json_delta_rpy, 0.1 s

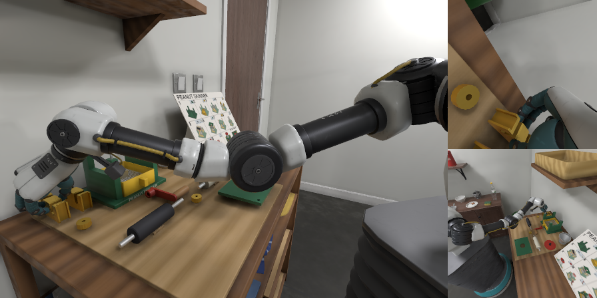R 755 -355 47, 26 -58 -78, 75 63 -22, 20, tips 15 29 124, 24 64 125, 7 64 125, -10 40 65, -21 39 59. Base. Camera 488 129 303, -23 -93 -29, -97 23 2

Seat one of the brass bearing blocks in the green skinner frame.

{"arm": {"position": {"x": -0.1, "y": 0.1, "z": 1.1}, "grip": 0.04, "thumb": {"thumb_x": 0.3, "thumb_y": 1.3, "thumb_z": -0.6}, "index": {"index_x": 0.0, "index_y": -1.2, "index_z": -0.2}, "middle": {"middle_x": 0.1, "middle_y": -1.1, "middle_z": -0.5}, "ring": {"ring_x": 0.0, "ring_y": -0.1, "ring_z": -1.5}, "little": {"little_x": 0.2, "little_y": 0.0, "little_z": -1.3}}}
